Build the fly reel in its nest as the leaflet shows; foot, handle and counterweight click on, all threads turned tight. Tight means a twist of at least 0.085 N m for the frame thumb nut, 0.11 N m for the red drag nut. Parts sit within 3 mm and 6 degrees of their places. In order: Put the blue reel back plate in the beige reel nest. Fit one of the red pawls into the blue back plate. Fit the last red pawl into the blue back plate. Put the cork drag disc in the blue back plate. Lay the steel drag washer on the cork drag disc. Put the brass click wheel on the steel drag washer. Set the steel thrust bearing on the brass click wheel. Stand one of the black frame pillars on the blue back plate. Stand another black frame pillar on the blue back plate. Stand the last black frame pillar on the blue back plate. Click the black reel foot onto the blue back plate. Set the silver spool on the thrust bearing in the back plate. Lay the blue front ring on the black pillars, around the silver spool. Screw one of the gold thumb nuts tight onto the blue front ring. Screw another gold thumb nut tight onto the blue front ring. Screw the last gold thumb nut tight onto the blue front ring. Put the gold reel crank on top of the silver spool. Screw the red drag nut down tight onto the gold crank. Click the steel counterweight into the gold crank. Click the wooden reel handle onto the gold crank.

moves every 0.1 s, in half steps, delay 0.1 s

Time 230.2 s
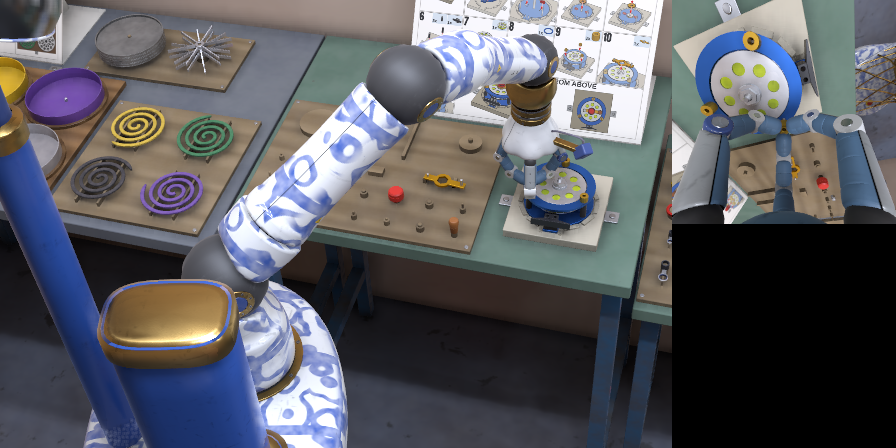C546 R542818568500600500408500461008t500488632i511506632m489506632e498716512

R500508500
R500508500
R500506500
hold
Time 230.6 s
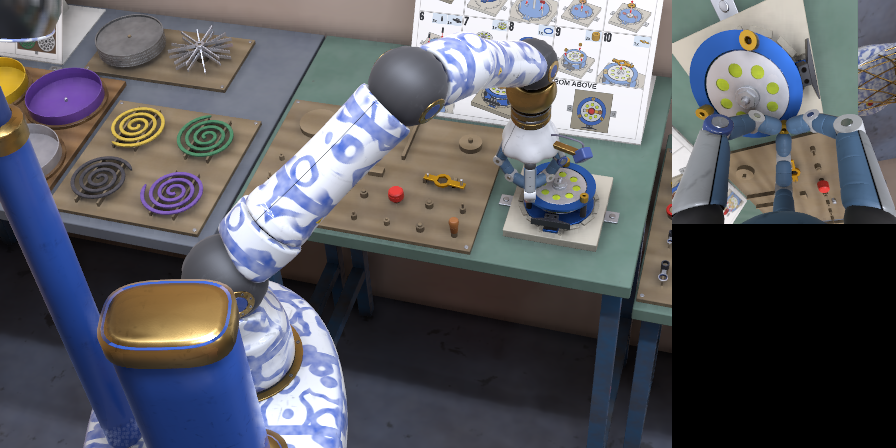C546 R542820568500600500408500461008t500488632i511506632m489506632e498717512

hold
R500502500500524500500
R500502500500550500500
R500502500500582500500
R500502500502604500500
